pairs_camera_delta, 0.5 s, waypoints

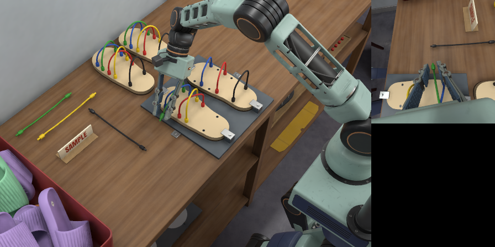R -69 -39 1412, -24 89 40, -89 -36 27, 25. Base. Camera 1191, 0 -60 -80

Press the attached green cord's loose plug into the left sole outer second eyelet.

position x=+0 y=-1 z=+0 grip=-25 | base forward=+0 left=+0 turn_left=+0.0
